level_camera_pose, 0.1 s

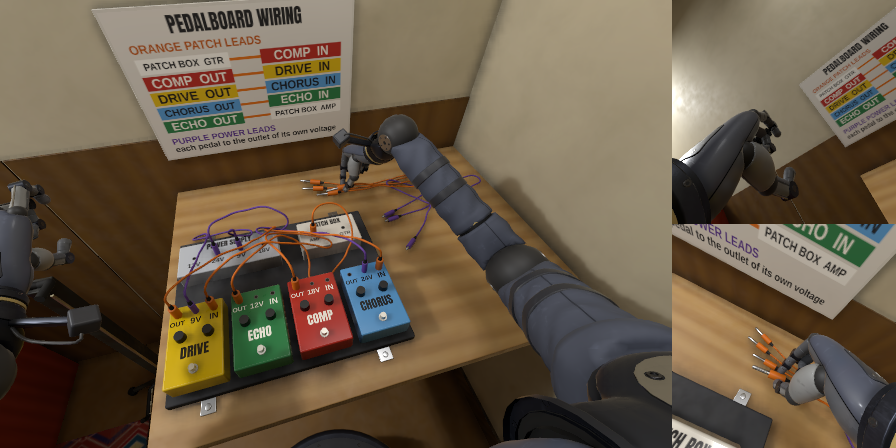R 23 482 567, -25 97 -8, -28 1 96, 2, tips 15 34 124, 16 57 125, 7 45 63, -10 42 56, -22 41 51. L -406 318 292, -24 50 83, 14 86 -48, 33, tips 15 -13 110, 15 -80 110, 7 -43 74, -10 -40 66, -21 -39 60. Base. Head -16 48. Camera 546, 0 74 67, 100 0 0
R506620392475597492472501596002t500500500i500500500m500500500r500500500l500500500 L398579323476550583514586452033t500500500i500500500m500500500r500500500l500500500 B500500500 E500500

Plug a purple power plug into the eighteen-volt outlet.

R507615397475597493476500597000t501513496i502488496m500499500l501499501 L398579323476550583514586452034i499499500r500500499
